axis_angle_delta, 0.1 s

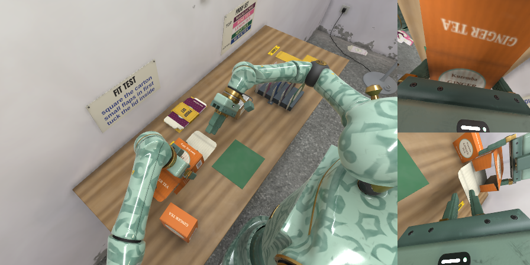R 468 -50 199, -1 78 -62, 16 62 77, 24. L 470 113 178, -2 -34 -94, 100 -1 -1, 103. Base. Camera 218 313 847, 36 -42 -83, -77 -64 0

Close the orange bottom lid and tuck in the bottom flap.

right position: 0.0 -0.5 -0.6; rotation: -0.10 -0.76 0.64 8.0
left position: 0.0 0.0 0.0; gripper: 9.9
